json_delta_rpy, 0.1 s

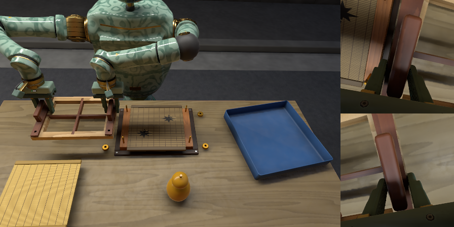R 413 -331 108, 18 2 -98, -1 -100 -2, 35. L 411 -74 106, 16 1 -99, 0 -100 -1, 35. Base. Camera 1026 94 800, -65 7 -76, 5 100 5

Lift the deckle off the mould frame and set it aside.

{"right": {"position": {"x": -0.6, "y": -17.1, "z": -2.8}, "grip": 0.12}, "left": {"position": {"x": -0.9, "y": -17.1, "z": -2.8}, "grip": 0.13}}
